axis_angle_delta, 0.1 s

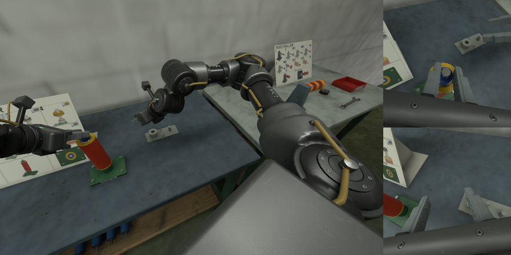R 595 -184 190, 73 24 -64, 32 -95 0, 59. L 587 18 233, 44 -63 -64, -82 -57 0, 21. Base. Head -39 44. Camera 111 -52 569, 56 -46 -69, -63 -77 0

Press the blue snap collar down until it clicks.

right position: 0.2 0.0 -0.1; rotation: -0.15 0.99 -0.04 0.1
left position: 0.2 0.1 -0.2; rotation: 0.74 0.67 -0.06 1.8
base: 0.0 0.0 0.0
